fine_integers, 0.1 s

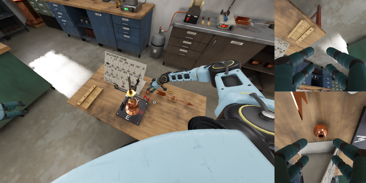R 525 -300 100, 34 29 -89, -62 78 1, 46, tips 19 -31 131, 19 31 131, -19 31 131, -19 -31 131. L 434 422 397, 50 0 -87, -1 100 0, 21, tips 19 19 131, 19 -19 131, -19 -19 131, -19 19 131. Base. Camera 119 -23 780, 51 -18 -84, -34 -94 0
52547,-30018,10012,-8870,25473,2249,4614,1885,-3115,13131,1857,3118,13131,-1857,3094,13123,-1857,-3108,13091,43373,42159,39689,-111,26224,-14,2149,1852,1871,13107,1857,-1898,13133,-1857,-1889,13093,-1857,1895,13130,0,0,0

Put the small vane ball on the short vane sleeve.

52962,-30667,7637,-8520,25632,2021,4618,1885,-3130,13133,1857,3131,13129,-1857,3104,13121,-1857,-3118,13088,43359,42164,39716,-109,26224,-25,2139,1852,1872,13104,1857,-1940,13141,-1857,-1964,13094,-1857,1883,13124,1,0,-1
